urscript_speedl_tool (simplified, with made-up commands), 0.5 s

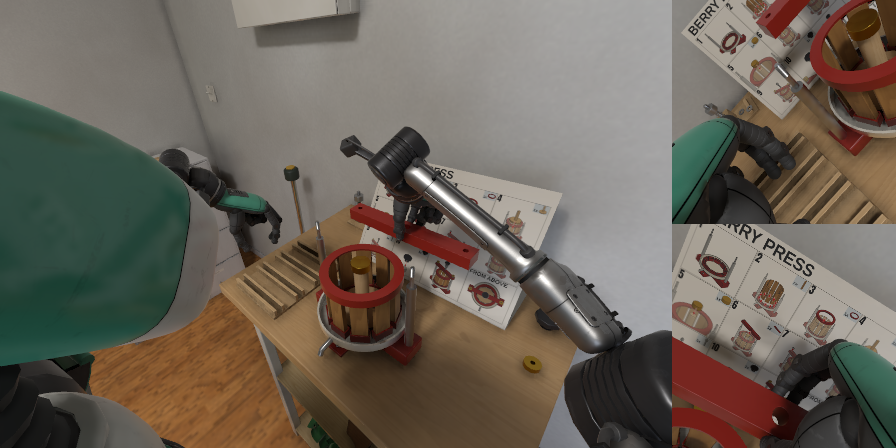R 106 342 490, -12 98 13, 71 0 71, 28, tips 15 24 124, 24 68 125, 6 68 125, -10 42 56, -22 42 51. L -204 378 538, 0 100 1, -87 0 -49, 44, tips 15 -17 124, 24 -77 126, 6 -77 125, -10 -40 65, -22 -39 59. Base. Camera 580, -5 54 84, 100 10 0

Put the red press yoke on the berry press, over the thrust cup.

right: speedl(in_tool([0.092, -0.142, -0.032, 0.00, 0.00, 0.00]), a=5)
right: rq_move(220)
right: set_thumb([0.000, 0.000, 0.000])
right: set_index([0.000, 0.000, 0.000])
right: set_middle([0.000, 0.000, 0.000])
right: set_ring([0.000, 0.000, 0.000])
right: set_little([0.000, 0.000, 0.000])
left: speedl(in_tool([0.000, 0.000, 0.000, 0.00, 0.00, 0.00]), a=5)
left: rq_move(137)
left: set_thumb([0.000, 0.000, 0.000])
left: set_index([0.000, 0.000, 0.000])
left: set_middle([0.000, 0.000, 0.000])
left: set_ring([0.000, 0.000, 0.000])
left: set_little([0.000, 0.000, 0.000])
set_base([0.000, 0.000, 0.000])
